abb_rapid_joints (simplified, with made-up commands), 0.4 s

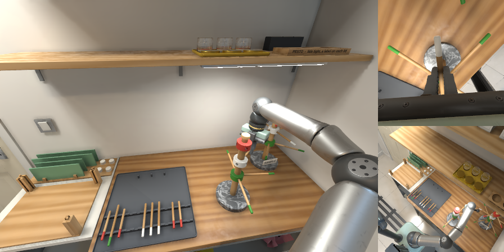R joints 67 53 80 79 -48 91 -119, 544 -235 252, -5 6 -100, -80 -60 0, 9. Torso joints 549. Base. Head -9 30. Camera 22 136 725, 85 -13 -51, -15 -99 0
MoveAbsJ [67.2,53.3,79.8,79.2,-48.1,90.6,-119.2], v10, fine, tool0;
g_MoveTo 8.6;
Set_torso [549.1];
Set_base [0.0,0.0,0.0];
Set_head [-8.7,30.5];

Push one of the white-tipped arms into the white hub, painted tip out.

MoveAbsJ [67.4,53.5,79.9,79.0,-47.8,90.7,-119.5], v10, fine, tool0;
g_MoveTo 25.6;
Set_base [0.0,-0.2,0.0];
